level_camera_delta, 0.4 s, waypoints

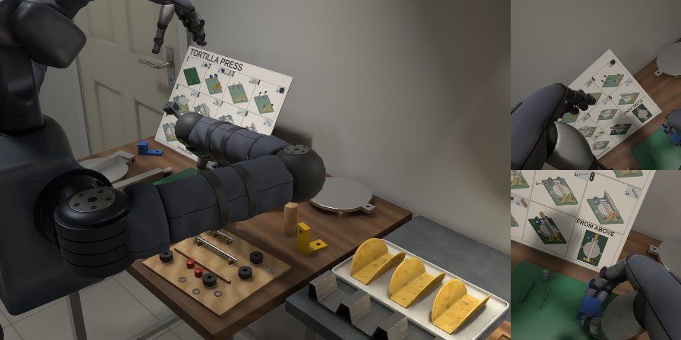R -105 625 1196, -24 93 28, 75 -1 67, 20, tips 15 28 124, 24 61 126, 6 63 125, -10 43 55, -22 42 51. L -168 323 1245, 0 100 0, -79 0 -61, 96, tips 15 12 123, 21 -106 124, 4 -106 125, -13 -107 122, -28 -104 102. Base. Camera 699, 0 46 89, 100 0 0

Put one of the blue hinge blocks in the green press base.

R501508499509501508485t503512497i498491497m500496499r500500500l500500500 L500500500
